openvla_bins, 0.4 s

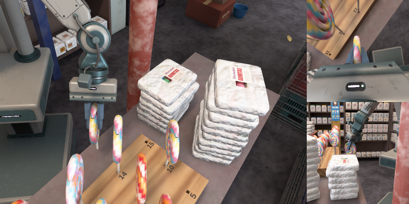R -155 57 649, -7 93 37, -99 -3 -11, 17. Camera 696, 10 -66 -74

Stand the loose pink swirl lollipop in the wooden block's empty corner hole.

177 80 138 114 127 126 0
